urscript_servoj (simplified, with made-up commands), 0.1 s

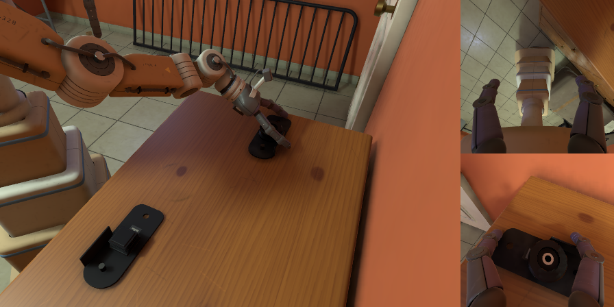R joints 50 8 -61 41 16 -55 152, 652 -303 21, 68 -43 -59, -45 -88 12, 118, tips 0 -68 146, 0 67 147. L joints 119 -16 -92 89 -80 27 -73, 282 -36 240, 0 0 -100, 0 -100 0, 126, tips 0 75 146, 0 -74 147. Torso joints 518. Camera 308 -800 509, 27 66 -70, 93 -36 1
right: servoj([0.8672, 0.1390, -1.0733, 0.7185, 0.2735, -0.9666, 2.6450])
right: rq_move(16)
right: set_thumb([0.000, -0.068, 0.146])
right: set_index([0.000, 0.067, 0.147])
left: servoj([2.0704, -0.2824, -1.6057, 1.5467, -1.4038, 0.4660, -1.2802])
left: rq_move(0)
left: set_thumb([0.000, 0.075, 0.146])
left: set_index([0.000, -0.074, 0.147])
set_torso([0.518])

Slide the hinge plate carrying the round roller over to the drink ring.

right: servoj([0.8112, 0.1944, -1.0518, 0.8847, 0.3052, -1.0801, 2.5848])
right: rq_move(19)
right: set_thumb([0.000, -0.066, 0.147])
right: set_index([0.000, 0.066, 0.147])
left: servoj([2.0743, -0.2833, -1.6036, 1.5452, -1.4058, 0.4691, -1.2813])
set_torso([0.517])
